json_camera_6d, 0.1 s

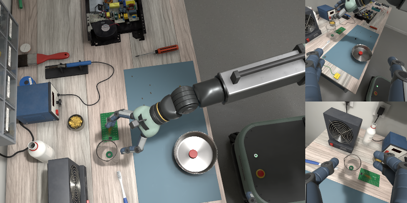R -103 105 939, -77 45 46, -45 -88 10, 70, tips 0 -44 144, 12 43 145, -12 43 145. L 186 284 792, -40 -51 76, 82 -56 6, 126, tips 0 75 145, 12 -74 147, -12 -74 147. Camera 1121, -2 -36 -93
{"right": {"position": [-0.103, 0.105, 0.939], "rotation": [-0.454, 0.131, -0.881, -0.454, -0.885, 0.103], "gripper": 0.070, "thumb": [0.000, -0.044, 0.144], "index": [0.012, 0.043, 0.145], "middle": [-0.012, 0.043, 0.145]}, "left": {"position": [0.186, 0.284, 0.792], "rotation": [-0.400, -0.653, -0.643, 0.824, -0.564, 0.061], "gripper": 0.126, "thumb": [0.000, 0.075, 0.145], "index": [0.012, -0.074, 0.147], "middle": [-0.012, -0.074, 0.147]}}

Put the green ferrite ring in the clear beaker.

{"done": true}
